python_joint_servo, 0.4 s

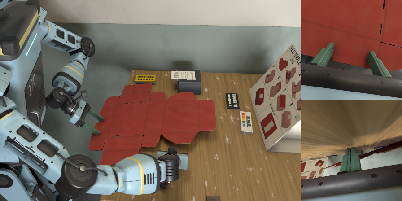R joints 59 27 -71 57 125 -44 95, 562 -96 19, 22 83 -52, -97 25 0, 0. L joints 52 38 -118 131 -23 -91 104, 262 125 1, 75 -12 -64, -16 -99 0, 80. Torso joints 519. Base. Camera 412 -1010 917, 6 82 -58, 100 -8 -1
right.servo_j([1.022, 0.479, -1.234, 0.991, 2.183, -0.775, 1.664])
right.gripper.move(0.000)
left.servo_j([0.910, 0.665, -2.052, 2.293, -0.405, -1.592, 1.813])
left.gripper.move(0.080)
torso.move(0.519)
base.move(0.000, 0.000, 0.000)

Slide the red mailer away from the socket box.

right.servo_j([1.029, 0.452, -1.241, 0.981, 2.169, -0.760, 1.681])
right.gripper.move(0.005)
left.servo_j([0.910, 0.666, -2.051, 2.290, -0.403, -1.587, 1.814])
